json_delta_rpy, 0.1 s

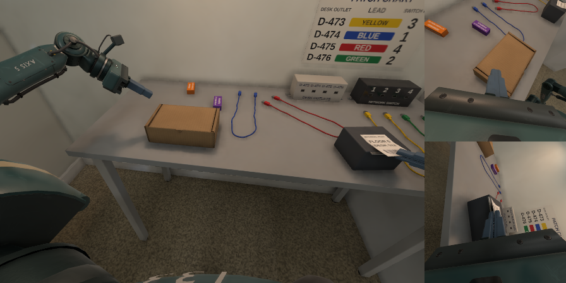R 603 -224 89, 43 88 -19, 20 11 97, 0. L 498 465 140, 52 -53 -67, -70 -71 2, 0. Base. Camera 105 38 413, 67 34 -65, 46 -89 0

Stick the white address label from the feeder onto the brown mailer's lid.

{"right": {"position": {"x": -0.5, "y": -0.4, "z": 7.8}, "rotation": {"roll": -0.1, "pitch": 0.6, "yaw": 0.0}}}
